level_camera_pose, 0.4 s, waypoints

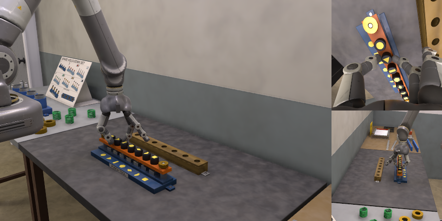R -184 442 1115, 1 100 1, 96 -1 29, 28, tips 0 -27 175, 30 101 174, 0 24 178, -30 105 172. Camera 1382, 0 29 96, 100 0 0
R454611529501600501596499529028t500500500i500500500m500500500r500500500

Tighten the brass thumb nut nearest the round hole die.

R454610529501600501596499529034t500497500i500515490m500503500r500512491
